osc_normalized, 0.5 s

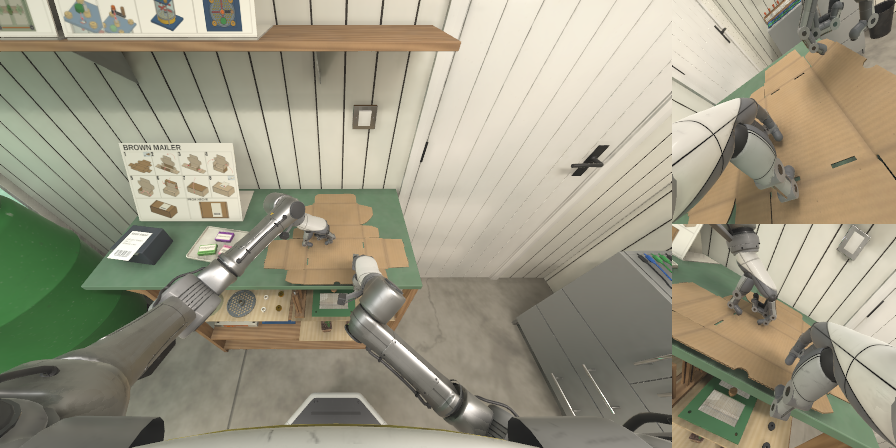R 493 -59 39, 21 14 -97, 98 0 21, 20, tips 16 28 121, 16 81 124, 6 47 80, -11 44 71. L 646 64 6, 1 0 -100, -17 98 0, 26, tips 15 -22 122, 17 -80 123, 6 -47 80, -11 -44 71. Base. Head 0 48. Camera 127 0 696, 67 0 -74, 0 -100 0

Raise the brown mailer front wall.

[-0.024, -0.078, -0.123, 0.000, 0.000, 0.000, 0.48, -0.006, -0.007, 0.000, 0.000, 0.000, 0.000, 0.000, 0.000, 0.000, 0.000, 0.000, 0.000, -0.001, -0.002, 0.001, 0.000, 0.000, 0.000, 0.38, 0.001, 0.011, -0.002, 0.000, -0.009, 0.000, 0.000, 0.000, 0.000, 0.000, 0.000, 0.000, 0.000, 0.000, 0.000, 0.000, 0.000]
